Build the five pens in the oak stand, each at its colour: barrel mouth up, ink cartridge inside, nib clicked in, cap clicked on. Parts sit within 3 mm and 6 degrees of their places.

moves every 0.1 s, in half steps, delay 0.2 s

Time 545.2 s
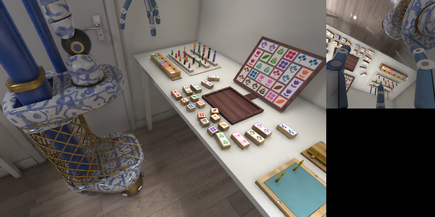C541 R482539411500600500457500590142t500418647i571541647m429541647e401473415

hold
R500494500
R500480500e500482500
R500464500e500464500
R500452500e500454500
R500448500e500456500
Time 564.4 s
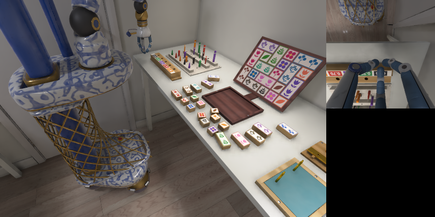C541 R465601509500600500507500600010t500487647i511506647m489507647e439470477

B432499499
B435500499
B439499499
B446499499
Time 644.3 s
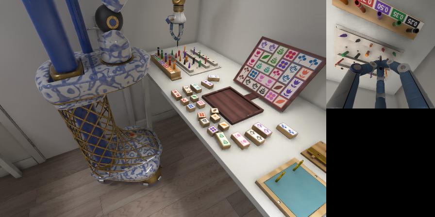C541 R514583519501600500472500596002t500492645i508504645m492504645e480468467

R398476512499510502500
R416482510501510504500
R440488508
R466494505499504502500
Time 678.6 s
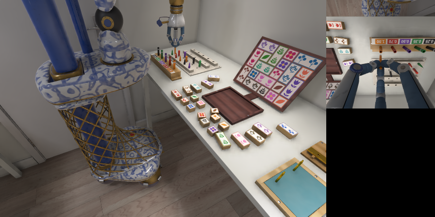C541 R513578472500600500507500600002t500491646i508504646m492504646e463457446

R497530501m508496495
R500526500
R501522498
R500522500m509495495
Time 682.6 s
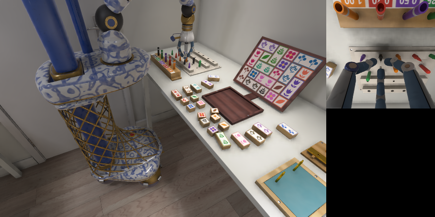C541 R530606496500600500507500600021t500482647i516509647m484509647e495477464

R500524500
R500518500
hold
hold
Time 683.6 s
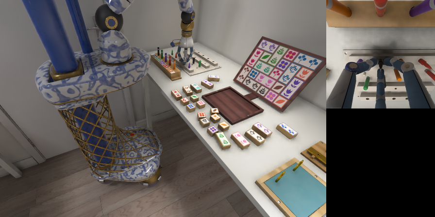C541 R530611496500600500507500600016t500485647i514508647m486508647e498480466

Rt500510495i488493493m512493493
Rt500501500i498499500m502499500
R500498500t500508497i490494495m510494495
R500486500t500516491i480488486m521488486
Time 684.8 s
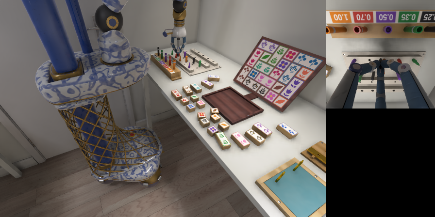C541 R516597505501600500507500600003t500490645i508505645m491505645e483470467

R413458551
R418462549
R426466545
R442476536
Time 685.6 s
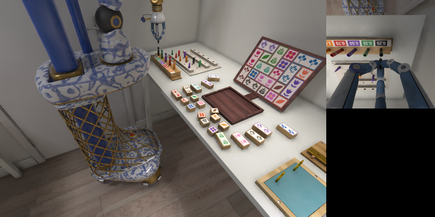C541 R489584521501600500507500600003t500490645i508504645m491505645e467463469

hold
hold
R501512498
R503526497
R503530497
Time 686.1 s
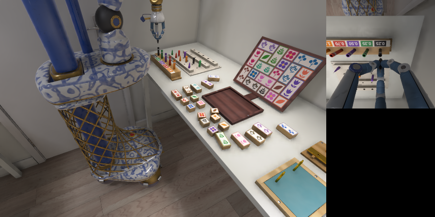C541 R489585521500600500507500600003t500490645i508504645m491505645e467463470

R501524498
R498518499
R500516500
R502518501
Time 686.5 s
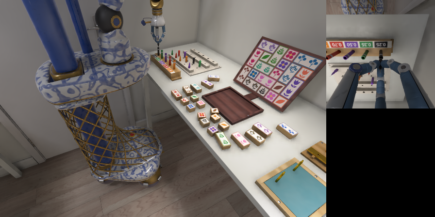C541 R489590521500600500507500600003t500490645i508504645m491505645e470465472

R502520501
R500520500
R500518500
R501522498t500515491i481490487
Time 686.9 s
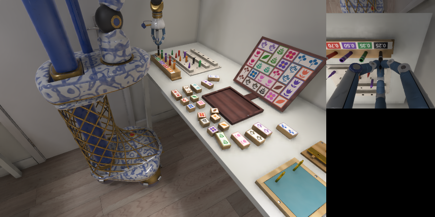C541 R489594521500600500507500600003t500490645i508504645m491505645e471467475

R500526500t500516491i480488485m521488485
Rt500519488i476486481m525486481
Rt500523485i472484477m529483476
R499514497t500525482i470483473m532482472
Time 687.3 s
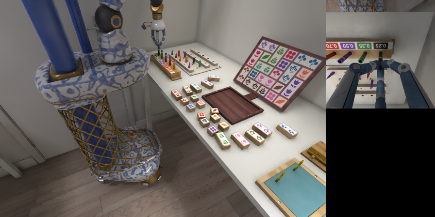C541 R489595521501600501507499600002t500491645i508504644m491505644e472467475

R499502497t500526481i469482471m533481470
R501490498i468482470
R501480498t500527480i467481468m534480467
R500482500
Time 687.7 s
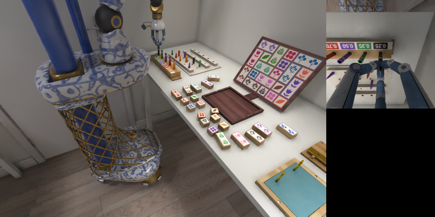C541 R489594521500600500507500600002t500492644i508504644m491505644e471467474

hold
R500498500t500527481i467481469m535481468
hold
R501500498t500521487i474485479m528485478
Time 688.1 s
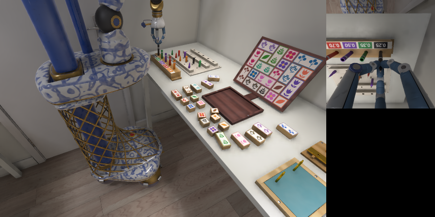C541 R489592521500600500507500600002t500492644i508504644m491504644e470466473

R500510500t500507496i490494494m510494494
R500518500t500499500i500500499m500499500
R500514500t500499500i501501500m499500500
Rt500499499m499500499
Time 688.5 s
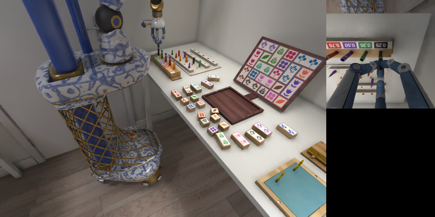C541 R489593521500600500507500600003t500491645i508504645m491505645e471467474

Rt500498499i501501499m498501499
R500496500t500494500i505503500m495503500
R500484500t500490501i509506501m492505501
R500468500t500492502i508505502
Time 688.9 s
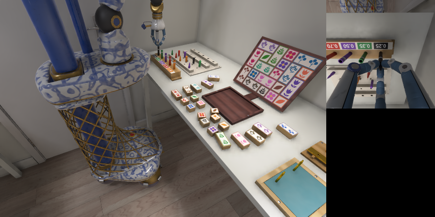C541 R489594521500600500507500600008t500488644i510505644m488506645e471467475

R502456501m496503501
R508456503500498500500t500498501
R524478511500496500500i501501501
R544506520500494500500
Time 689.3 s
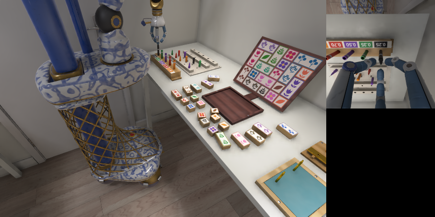C541 R490587521500600500507500600026t500479646i518510646m481510646e468464470

R562536529499494502500
R569554534500492500500
R571560534501490498500
R563558531501492498500
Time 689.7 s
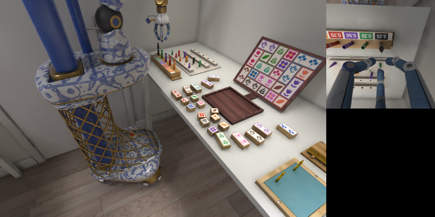C541 R499590526499600500503500600027t500479646i519511647m481511646e477470476

R551546525501494498500
R536532517
R518516509
R506504502500498500500
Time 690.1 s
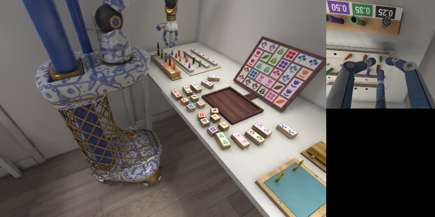C541 R511601532500600500497500600027t500479646i519511647m481511646e486480483

hold
hold
R499508502t500502500i498498500m501499500
R499516502t500504498i494496497m505497498
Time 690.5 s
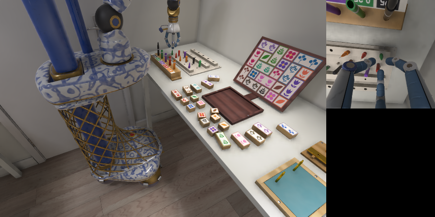C541 R513602532500600500496500600027t500479646i519511647m481511646e487480483

R499526502t500518492i478487487m521488488
R498530499t500501500i498499500m501499500
R500528500t500512495i485492492m515492492
R500526500t500492504i510506506m491506506
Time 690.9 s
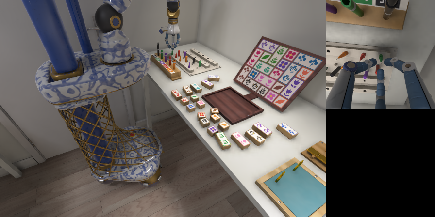C541 R513606533500600499496500600004t500488642i508504641m492505641e488483485

R500520500t500494503
R501516498t500491504i512507506m489506506
Rt500496502m494503503
Ri502501501m498501501
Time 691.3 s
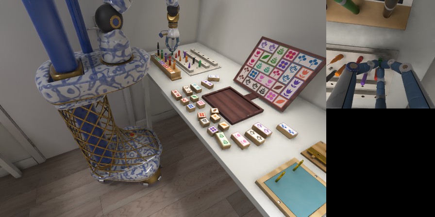C541 R513611533500600500496500600015t500483646i513508645m487508645e490486487

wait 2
Rt500503500i497498500m503498500
Rt500506500i496497500m505497500
Ri495497500
Rt500505500i495497500m505497500
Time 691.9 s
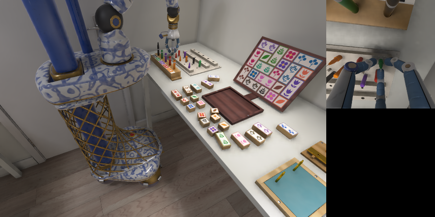C541 R513611533500600500496500600020t500482647i515509647m485509647e490486487

Rt500506497i493496496m507496496
Rt500516491i480489487m521488486
R500498500t500501500i499500500m501500500
R500486500t500503499i496498498m505497498
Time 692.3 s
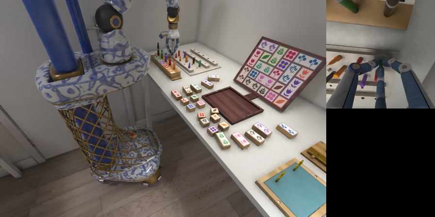C541 R513611533500600500496500600006t500489646i510505646m491506646e490486487

R498472499t500511494i485491491m515491491
R493452491t500521487i474485480m526485479
R487438483t500518489i477487483m523487482
R476430466t500516491i480489486m521489485
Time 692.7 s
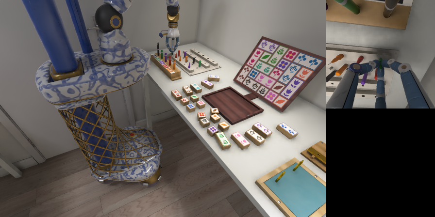C541 R512608532500600500496500600004t500490645i509505645m492505646e488482484

R466428454t500514492i482489487m519490487
R458434440500500500500i483490488m518490488
R451442435t500513492
R453456436t500513493i483491489m517491489
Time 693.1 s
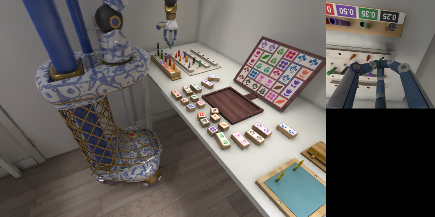C541 R507593525501600500496500600003t500490645i508504645m492504645e479470473

R457468442i484491489
R466484454
R476496466
R488500481
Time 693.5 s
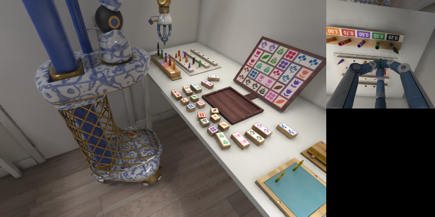C541 R498585512501600501497499600003t500490645i508505645m492505645e469462463

Rt500512493i485491490m516491489
hold
Rm516492490
R500502500
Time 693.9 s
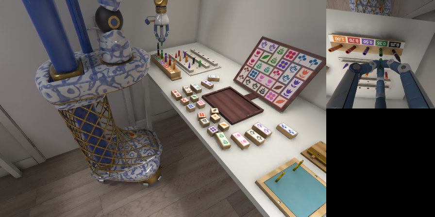C541 R495584509500600500496500600003t500490645i508505645m492504645e467461462

R500514500
R500524500
R500528500
R500524500
